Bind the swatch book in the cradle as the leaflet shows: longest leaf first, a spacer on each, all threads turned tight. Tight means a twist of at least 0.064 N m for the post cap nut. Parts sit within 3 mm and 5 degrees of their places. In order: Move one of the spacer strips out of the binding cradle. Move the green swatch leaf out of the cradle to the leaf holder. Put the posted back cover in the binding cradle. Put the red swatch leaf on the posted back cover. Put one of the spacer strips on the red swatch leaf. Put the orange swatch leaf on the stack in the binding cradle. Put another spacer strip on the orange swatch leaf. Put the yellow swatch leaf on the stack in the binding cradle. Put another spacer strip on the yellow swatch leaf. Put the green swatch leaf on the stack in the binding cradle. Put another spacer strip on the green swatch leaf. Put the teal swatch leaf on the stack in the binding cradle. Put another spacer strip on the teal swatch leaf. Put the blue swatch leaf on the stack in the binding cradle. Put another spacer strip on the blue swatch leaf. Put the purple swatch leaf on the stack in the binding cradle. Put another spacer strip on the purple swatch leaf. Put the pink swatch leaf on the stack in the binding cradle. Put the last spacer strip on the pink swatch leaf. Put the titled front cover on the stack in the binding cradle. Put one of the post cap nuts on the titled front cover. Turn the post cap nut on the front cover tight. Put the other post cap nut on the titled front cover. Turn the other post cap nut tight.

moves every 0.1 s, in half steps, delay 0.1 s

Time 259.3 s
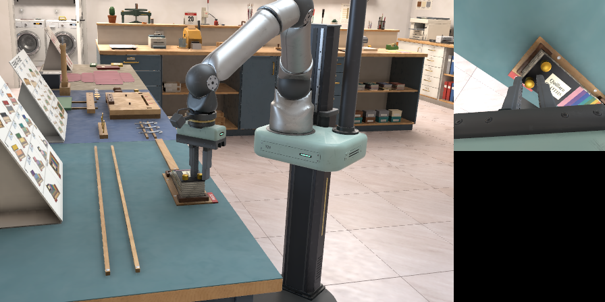C516 R489604546500600500414500551022e546504603

R500500500500464500500
R500500500500418500500
R500500500500392500500
R500500500500384500500
R500500500500384500500
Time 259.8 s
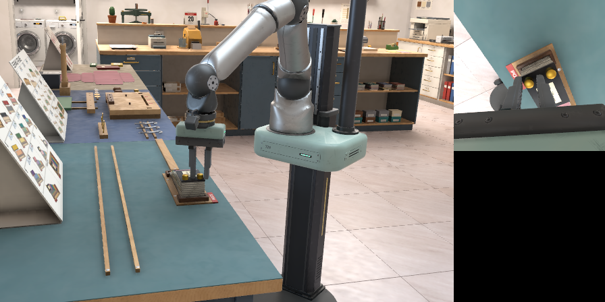C516 R488604546500600500400500501022e542503605

R500500500501384499500
R500500500501384499500
R500500500500384500500
R500500500500384500500
R500500500500386500500
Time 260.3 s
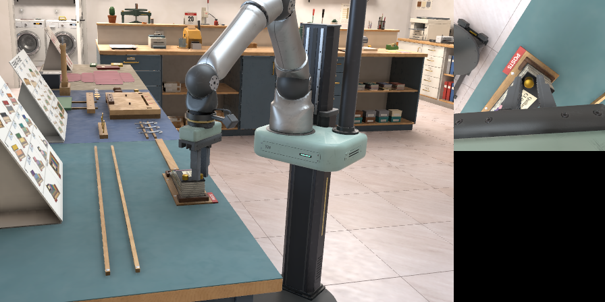C516 R488604546500600500455500411022e533500610

R500500500501386499500
R500500503501384499500
R500500500500384500500
R500500500499384499500
R500500500501384499500
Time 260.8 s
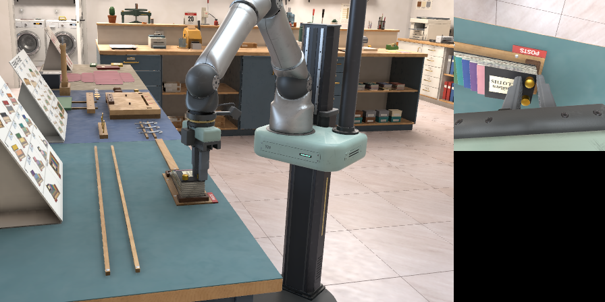C516 R488604546499600500560500420022e525499615

R499500501501384499500
R501500499500384500500
R500500500500384500500
R500500500500386500500
R500500500500386500500
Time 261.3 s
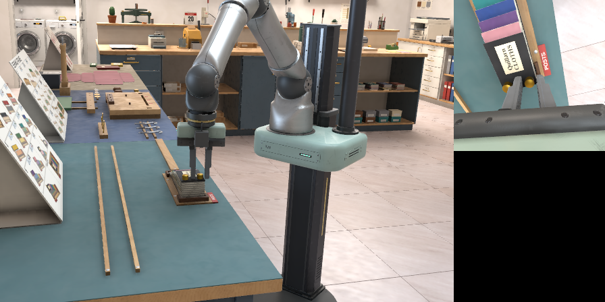C516 R488604546500600500598500518022e517500619

R500500500500384500500
R500500500501386499500
R500500500501420499500
R500500500500466500500
hold
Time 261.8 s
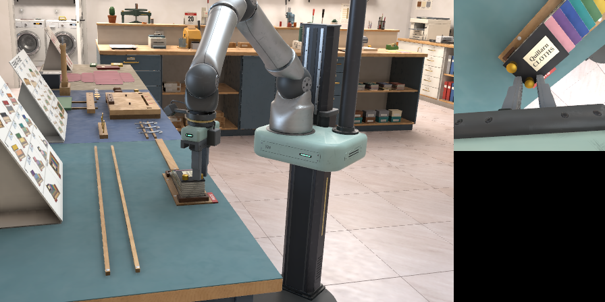C516 R488604546500600501538500592022e509503623

hold
R500500500500502500487
R500500500
hold
hold
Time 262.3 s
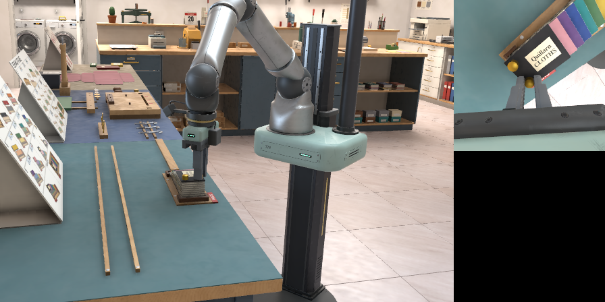C516 R488604546500600500536500593014e509503623

R500500500500502500494
R500500500500536500500
R500500500500582500500
R500500500500608500500
R500500500499614501500
R500500500499616501500
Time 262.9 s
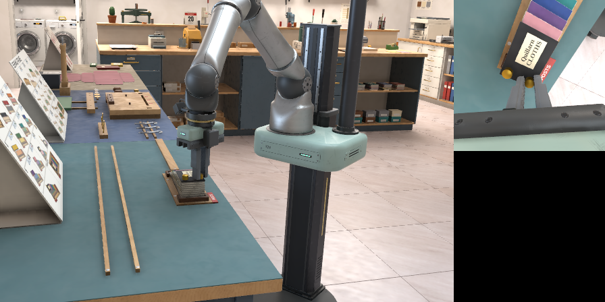C516 R488604546500600500578500563014e513501621

R500500500500616500500
R499500499500616500500
R500500500501616501500
R500500500501616501500
R500500500499616501500
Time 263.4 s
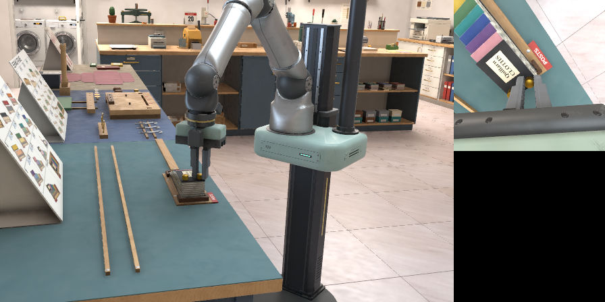C516 R489604546500600500591500459014e521500616

R499500499499616501500
R499500499501614501500
R500500500501616501500
R500500500499616501500
R500500500499614501500e524504487
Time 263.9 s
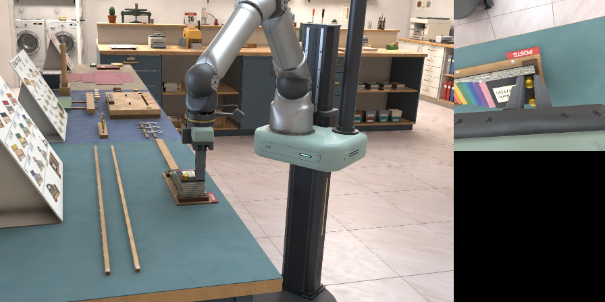C516 R489604546500600500503500400014e530500612

R500500500500616500500
R499500501500616500500
R500500500501616501500
R500500500501602501500
R500500500500582500500
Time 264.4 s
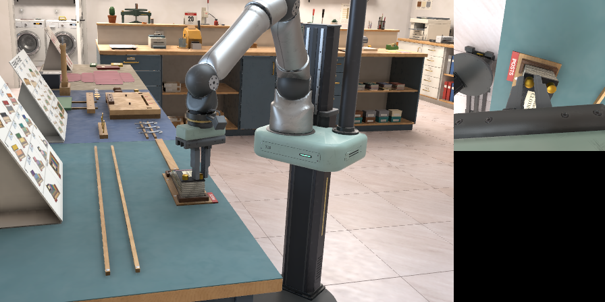C516 R489604546500600500413500452014e538501607

R499500501499562501500
R500500500499546501500
R500500500500528500500
hold
hold
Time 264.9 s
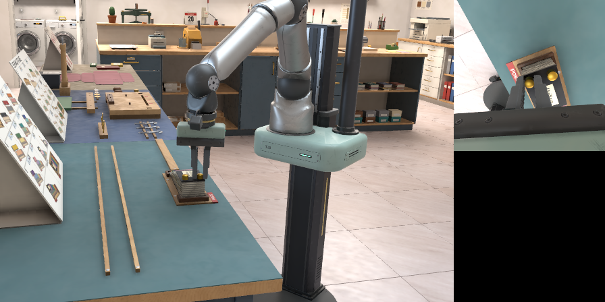C516 R489604546500600500400500503014e542503605

hold
R499500499500502500500
R499500499500502500516
hold
hold
hold
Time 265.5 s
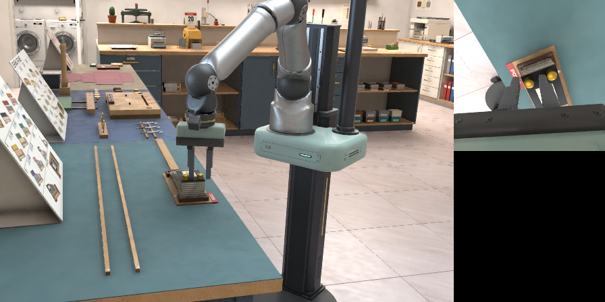C516 R488604546500600500400500505030e542503605

hold
R501488501
R501472501500500500511
R502448504
R503430506500500500534
R506420511
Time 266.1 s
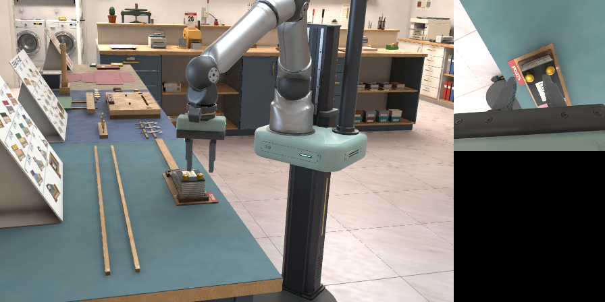C516 R489598546500600500400500505041e543500607

R509420517500500500527
R512422519
R513424521501500499512
R510438518
R506456511
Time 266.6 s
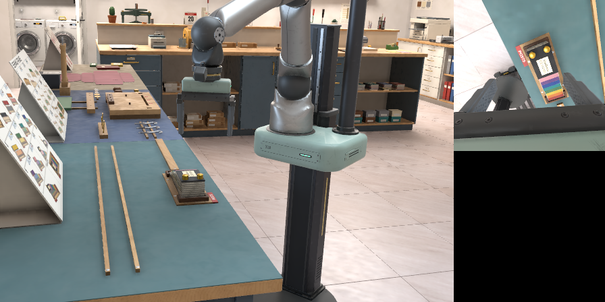C516 R491576551500600500400500505105e547490617

R503476506
hold
hold
hold
hold
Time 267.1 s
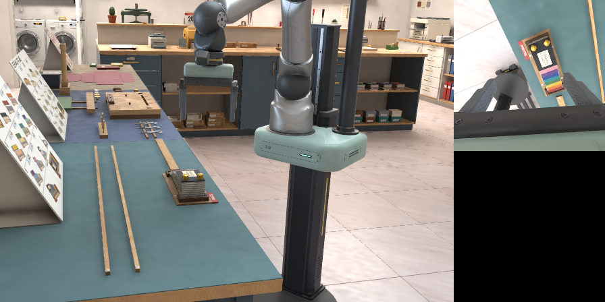C516 R492570552500600500400500505105e548488620

hold
hold
hold
hold
hold
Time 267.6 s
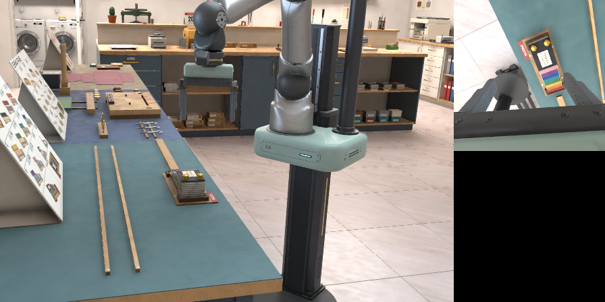C516 R492570552500600500400500505105e548488620

done
